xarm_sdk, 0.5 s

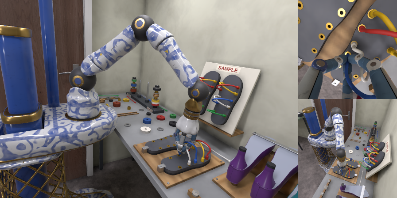R 382 -335 70, -4 10 -99, 8 -99 -11, 3, tips 0 -9 147, 8 6 147, -9 5 147. Base. Camera -59 -765 451, 50 82 -29, 86 -49 9
arm.set_servo_cartesian([381.7, -334.7, 69.6, -173.8, 1.9, 5.0])
arm.set_gripper_position(21)
arm.move_thumb(0.0, -9.4, 147.1)
arm.move_index(8.1, 5.6, 147.3)
arm.move_middle(-8.5, 5.1, 146.9)
base.move(0.0, 0.0, 0.0)

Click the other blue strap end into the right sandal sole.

arm.set_servo_cartesian([379.7, -334.2, 56.5, -173.8, 2.0, 5.0])
arm.set_gripper_position(0)
arm.move_thumb(0.0, -2.7, 143.5)
arm.move_index(-0.7, 0.0, 141.8)
arm.move_middle(-1.2, 0.8, 142.0)
